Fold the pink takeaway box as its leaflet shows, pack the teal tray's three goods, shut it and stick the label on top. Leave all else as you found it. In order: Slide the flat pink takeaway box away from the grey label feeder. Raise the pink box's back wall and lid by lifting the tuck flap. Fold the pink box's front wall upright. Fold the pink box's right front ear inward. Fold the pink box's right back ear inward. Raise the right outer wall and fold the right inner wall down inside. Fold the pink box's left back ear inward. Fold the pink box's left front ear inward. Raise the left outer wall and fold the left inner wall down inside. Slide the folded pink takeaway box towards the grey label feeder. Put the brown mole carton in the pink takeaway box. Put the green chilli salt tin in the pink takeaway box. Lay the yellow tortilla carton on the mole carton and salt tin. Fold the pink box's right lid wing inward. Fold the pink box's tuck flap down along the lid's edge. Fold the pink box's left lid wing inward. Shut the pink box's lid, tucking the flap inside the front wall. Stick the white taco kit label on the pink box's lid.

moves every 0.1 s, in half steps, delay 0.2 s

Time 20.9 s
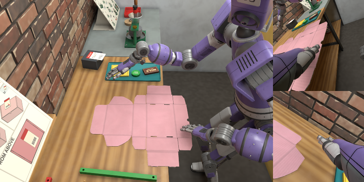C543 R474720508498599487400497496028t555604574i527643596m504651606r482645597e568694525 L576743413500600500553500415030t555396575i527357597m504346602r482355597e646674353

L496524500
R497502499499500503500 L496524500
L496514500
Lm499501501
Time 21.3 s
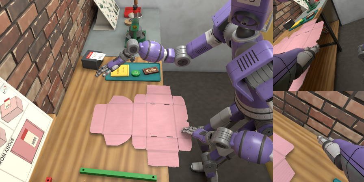C543 R466718509494599486400494496028t555604574i527643596m504651606r482645597e564691524 L576749414500600500553500415030t555396575i527357597m505346601r482355597e646677354

hold
L500502500m499501501
Ri500500501m500501498
Rt501499500i499492508m500497502r500500501
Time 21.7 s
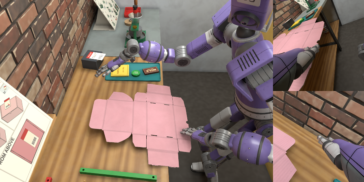C543 R466718509494599485400493496028t555604574i527643596m504651606r482645597e564691524 L576750414500600500553500415030t555396575i527357597m505346601r482355597e645677355

Rt504497502i498470516m500479512r501490509 L500500500
Rt506495503i497450511m501456512r503466517 Lm498501501
Rt506494504i497454500m501445501r504446511
Rt506495503i498470492m500461491r503451498 Lm498501502
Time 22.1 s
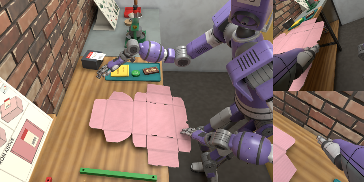C543 R466718509494599486400493496001t559601576i525610613m504624621r484630609e564691524 L576750414500600500553500415030t555396575i527357597m505346602r482355597e645677355

Rm500482492r501472493
Rt502498501i500495498m500494496r500490496
Rr500496498 Lm499503503
R496504493 Lm499504504
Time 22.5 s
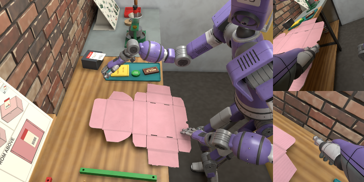C543 R466718509494599486400493496000t564596579i523581605m505585612r487581607e564691524 L576750414500600500553500415030t555396575i527357597m504347603r482355597e645677355

R473524463e478482499 L500504500m499503502
R446548430500498500500e457464484 L499506498m499500499
R434558418e444454454 L499508498m500498497
R433556412 L500508500m500498497
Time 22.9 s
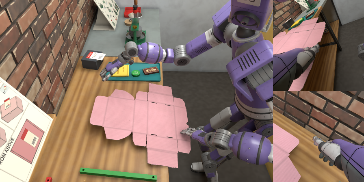C543 R460723502495599486400494495000t564596580i523580605m505584611r487579606e560688522 L576750414500600500553500416029t555396575i527357597m503349604r482355597e645677355

R460536414 Lm500498498
R488516414501498502500 L500502500
R507504414 Lm500499499
R509500413 L500498500m500501501
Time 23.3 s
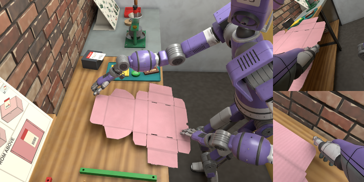C543 R452731484495599486400494494000t564596580i523580605m505584611r487579606e552680509 L576751414500600500554500416030t555396575i527357597m504346601r482355597e645678355

R508496428e499498475 L501486502501498502500m500500501
R507492442e497496490 L501468506505494504500m500501502
R506492468e499496498 L490454515509490507500m501500501
L471446522511486507500
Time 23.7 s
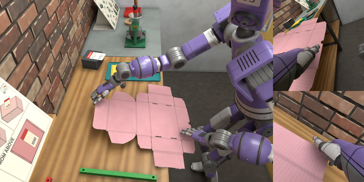C543 R454731469495599486400494494000t564596580i523580605m505584611r487579606e551680503 L576748414499600502555502417030t555396575i527357597m504346602r482355597e647677355

L435454527512484509500
L404474530511486507500e454570532
L386488531510488508500
L394500529510488508500
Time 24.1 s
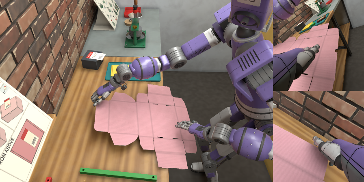C543 R455730467494599486400494494000t564596580i523580605m505584611r487579606e551680503 L564740420493599509563512423030t555396575i527357597m505346602r482355597e644683359

R500496500 L417522524510490508500
R501494502499500503500 L443546518507494508500
R504490502e504506514 L470556509
R505486504499500503500e504508519 L491550501502498503500
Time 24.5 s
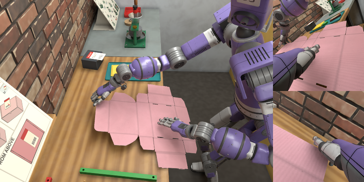C543 R455729468493599486400492494000t564596580i523580605m505584611r487579606e551680504 L545745425487598514567520428030t555396575i527357597m505346602r482355597e632695366

R506480506500500504500e506508517 L502542496
R506482506e508510514 L506540494500500500500m499504503
R502486503499500503500 L505532497m499504504r500501502
R501496502 L505520497m499504504r500501502
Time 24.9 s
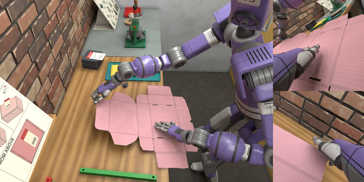C543 R455726468491599486401490494000t564596580i523580605m505584611r487579606e553682507 L544752425484597516567522429032t555396575i527356596m505343598r482354595e631696367

Li500502502m500504504r500502503
Li500502503
Li500503504m500503504
R503500486500496500500 Lm500505506
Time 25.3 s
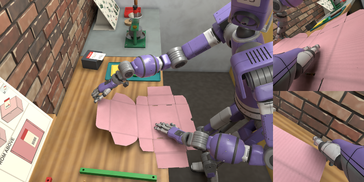C543 R456725469491599485401490494000t564596580i523580605m505584611r487579606e553682507 L544753425483597517567524429033t555396575i527354594m504343596r482352594e631696367

R511502472500492500500 Li500505505r501503504
R519504461500490500500 Lr501504504
R520506460500490500500i500500499 Lm500506507
R509522472500492500500 Lm500506508r501504504
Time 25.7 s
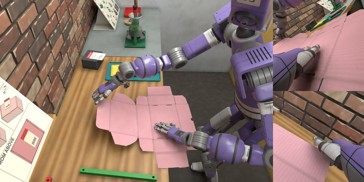C543 R458726463492599485401490489000t564596580i523581605m505584611r487579606e554683506 L544753425483597517567524429032t555396575i527355595m504344597r482353595e631696367

R499542487i501499499 Lr501505506
R492558495e491490489 L504504495i500504505m500507508
R492564498i501498500e488482491 L502496496m500509510r501505506
R494548501e490484495 L503482498i500504505m500509510
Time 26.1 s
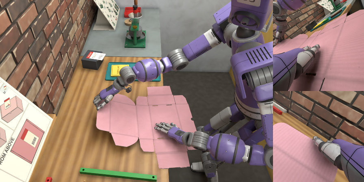C543 R458734460492599485401490486000t564596580i523582604m505584611r487579606e553682503 L544753425483597517566524429031t555396575i527357597m505345600r483355598e632696367

Ri500497501 L503470498
R500504500i500497501 L515470502493494492500i500499499r499500500
L531476505492488491500i500497497m498503504r499497497
L536492506493488492500i500497497m499497498r499497496
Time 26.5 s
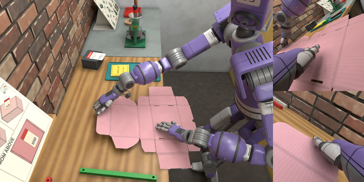C543 R457739460492599485401490486000t564596580i523580605m505584611r487579606e552680502 L546748424485598515568521429026t555396575i527360600m505353608r483359602e633695367

Ri500501500 L528508504495490496500m500496495r500498497
R501492502 L514526501e520506521
R503482501 L506536499i500500499m500496495r500499499e508506514
R505468501e503504524 L505542497
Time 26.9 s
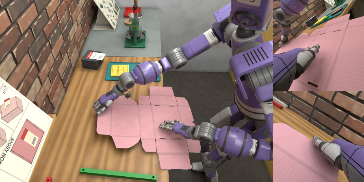C543 R457737460492599485401490486000t564596580i523580605m505584611r487579606e552681503 L551749425487599511573517434029t555396575i527357597m504349605r483356598e640696372

R507454500e503502528 L506546499m500498498
R510450501 L504538500m501500500
R510452501i499500500 Li500501502m501502502
R505468501 L503522498i499504505r500503504
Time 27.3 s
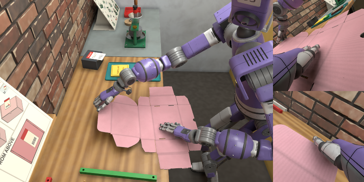C543 R459730460492599485401490486000t564596580i523580605m505584611r487579606e553682508 L551754425483598513573521435034t555396575i527353592m504341595r482352593e641696372

R500486500 Li499505507m501504505
Ri500500499 Li500504506m501505505r500504505
Li500505506m501506506r500505506
Li499507509m501506506r500506507
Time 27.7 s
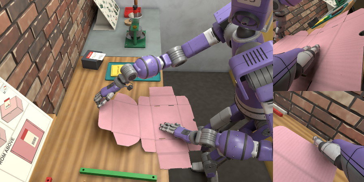C543 R460725461492599485401490486000t564596580i523580605m505584611r487579606e553682509 L551754425482597514573523435035t555396575i527352592m504341595r482351592e641695372

Li499508509m501505505r500506507
Lm501505504r500506507
R496500500i501500500 Li499508508m501504503r500506507
hold
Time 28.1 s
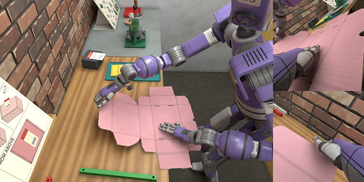C543 R460725461492599485401490486000t564596580i523580604m505584611r487579606e553682509 L551754425482597514572523435034t555396575i527354593m504342596r482352594e641695372

Lm501508508r500507508
Li499509511
Li499510511m501507509r500507509
R502500499 Lm501508509r500508509
R510500497 Li499510511m501508510r500509510
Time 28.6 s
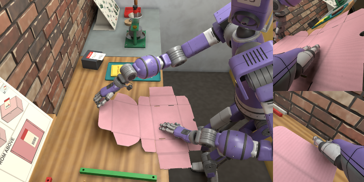C543 R460725461492599485401490486000t564596580i523580605m505584611r487579606e552681509 L551754425482597514572523435033t555396575i527354594m504343596r482353594e641695372

R523484496501498502500 Lm501508510r500509510
R540442497504494502500i499499500 Lm501508510r500509510
R557406501507492503500 Li499510511m501509510r500509510
R568394504508490505500 Li499511511m501509510
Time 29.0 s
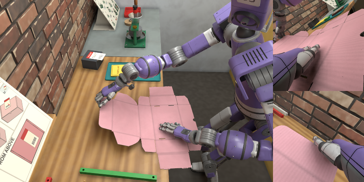C543 R465717460491599486402489484000t564596580i523583605m505584611r487579606e554684512 L551753426482597514572523435032t555396575i527355595m504344598r482354596e641695372

R576398506508490505500i500496500e508498549 Lm501509511r500508509
R581406507508490505500 Li499511511m501509511r500508508
R587416506508490505500i501497500 L507526496m501510511r500507507
R596426505508490505500 Lr500507507
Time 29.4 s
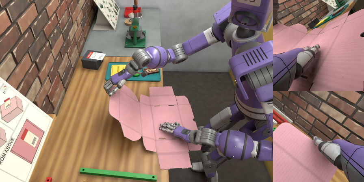C543 R481697462487599490404485477000t564596580i523580605m505584611r487579606e557684522 L551753426481597515572524435031t555396575i527356596m504344599r482355597e641695372

R602434506507490503500 Lm501511511r500509509
R604448510507486503500 Lm501511512
R605458512504474500500
R606468518501454495500t500500501e522496557
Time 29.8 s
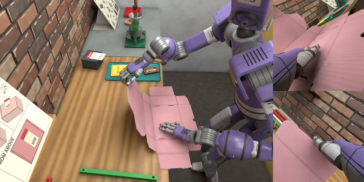C543 R500686464484599493406483470000t565596579i524580605m505584611r487579606e560685529 L551753426481597515572524435031t555396575i527356597m504345600r482355598e641695372

R605476523499440491500e530492569 Li499510511m501512512
R601486524501434490500
R599496522501432490500t500499501i499501500 Li499510510m501512513
R597504521500432488500 Li499509509m501512513
